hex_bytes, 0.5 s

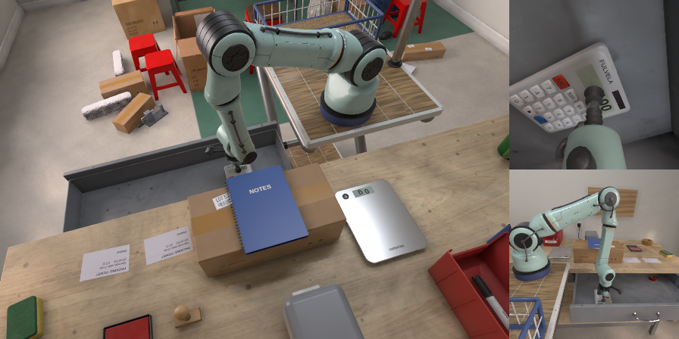R -125 906 661, -1 100 4, -7 -4 100, 0. Camera 926, -6 81 59, 100 7 0

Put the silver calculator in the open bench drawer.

7FC8028337FA804800000
